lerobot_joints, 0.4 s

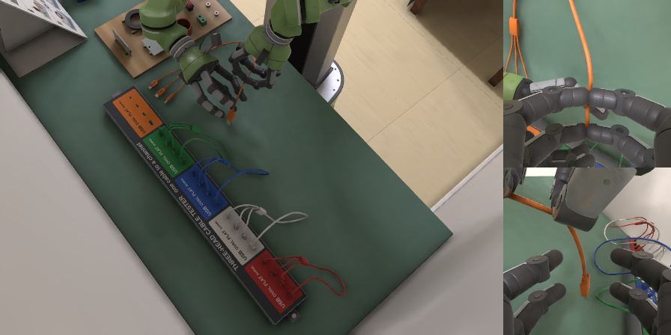R joints -14 -12 42 49 102 -77 -25, 481 134 75, 15 96 -24, 77 4 64, 43, tips 18 -29 147, 18 30 147, -18 30 146, -18 -30 146. L joints -2 -29 44 105 144 135 58, 413 128 106, 22 -24 -95, -16 95 -28, 0, tips 18 7 132, 18 -5 132, -18 -6 132, -18 7 132. Torso joints 735. Base. Camera 885 431 980, -32 -17 -93, -61 79 6
{"right_j1.pos": -14.0, "right_j2.pos": -11.9, "right_j3.pos": 41.9, "right_j4.pos": 49.1, "right_j5.pos": 101.6, "right_j6.pos": -77.1, "right_j7.pos": -25.2, "right_grip.pos": 34, "right_thumb_x.pos": 18.4, "right_thumb_y.pos": -29.4, "right_thumb_z.pos": 146.6, "right_index_x.pos": 18.4, "right_index_y.pos": 29.6, "right_index_z.pos": 146.8, "right_middle_x.pos": -18.4, "right_middle_y.pos": 29.8, "right_middle_z.pos": 146.3, "right_ring_x.pos": -18.4, "right_ring_y.pos": -29.6, "right_ring_z.pos": 146.5, "left_j1.pos": -1.9, "left_j2.pos": -29.3, "left_j3.pos": 44.4, "left_j4.pos": 105.3, "left_j5.pos": 143.5, "left_j6.pos": 135.3, "left_j7.pos": 57.8, "left_grip.pos": 0, "left_thumb_x.pos": 18.0, "left_thumb_y.pos": 6.8, "left_thumb_z.pos": 132.2, "left_index_x.pos": 18.4, "left_index_y.pos": -5.3, "left_index_z.pos": 132.0, "left_middle_x.pos": -18.4, "left_middle_y.pos": -6.5, "left_middle_z.pos": 132.3, "left_ring_x.pos": -18.4, "left_ring_y.pos": 6.9, "left_ring_z.pos": 132.1, "t1.pos": 734.6, "forward.pos": 0.0, "left.pos": 0.0, "turn_left.pos": 0.0}

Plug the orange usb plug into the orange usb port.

{"right_j1.pos": -15.7, "right_j2.pos": -10.7, "right_j3.pos": 40.4, "right_j4.pos": 48.4, "right_j5.pos": 102.3, "right_j6.pos": -74.6, "right_j7.pos": -27.9, "right_grip.pos": 34, "right_thumb_x.pos": 18.4, "right_thumb_y.pos": -29.7, "right_thumb_z.pos": 146.6, "right_index_x.pos": 18.4, "right_index_y.pos": 29.8, "right_index_z.pos": 146.8, "right_middle_x.pos": -18.4, "right_middle_y.pos": 30.1, "right_middle_z.pos": 146.3, "right_ring_x.pos": -18.4, "right_ring_y.pos": -30.1, "right_ring_z.pos": 147.0, "left_j1.pos": -1.9, "left_j2.pos": -29.4, "left_j3.pos": 44.4, "left_j4.pos": 105.4, "left_j5.pos": 143.6, "left_j6.pos": 135.3, "left_j7.pos": 57.8, "left_grip.pos": 0, "left_thumb_x.pos": 18.0, "left_thumb_y.pos": -8.0, "left_thumb_z.pos": 120.4, "left_index_x.pos": 18.4, "left_index_y.pos": 16.5, "left_index_z.pos": 114.3, "left_middle_x.pos": -18.4, "left_middle_y.pos": 16.6, "left_middle_z.pos": 114.4, "left_ring_x.pos": -18.4, "left_ring_y.pos": -16.0, "left_ring_z.pos": 115.2, "t1.pos": 734.6, "forward.pos": -0.1, "left.pos": -0.2, "turn_left.pos": 0.0}
